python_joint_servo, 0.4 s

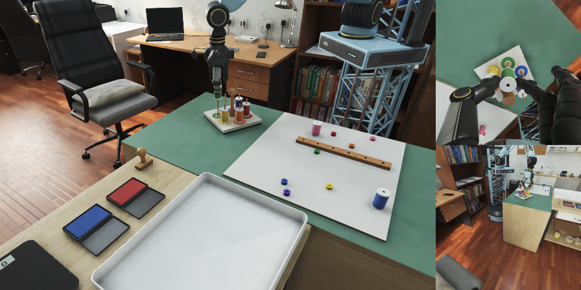R joints -29 44 -27 96 22 46 100, 756 108 943, -1 -5 -100, -29 -96 5, 26, tips 0 -27 175, 30 94 176, 0 23 177, -30 94 176. Torso joints 538. Base. Camera 1014 1182 1390, -19 -81 -56, -97 24 -2
arm.servo_j([-0.501, 0.771, -0.468, 1.671, 0.380, 0.807, 1.745])
arm.gripper.move(0.026)
arm.move_thumb(0.000, -0.027, 0.175)
arm.move_index(0.030, 0.094, 0.176)
arm.move_middle(0.000, 0.023, 0.177)
arm.move_ring(-0.030, 0.094, 0.176)
torso.move(0.538)
base.move(0.000, 0.000, 0.000)

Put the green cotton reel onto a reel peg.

arm.servo_j([-0.498, 0.781, -0.463, 1.671, 0.385, 0.797, 1.743])
arm.gripper.move(0.012)
arm.move_thumb(0.000, -0.011, 0.170)
arm.move_middle(0.000, 0.000, 0.168)
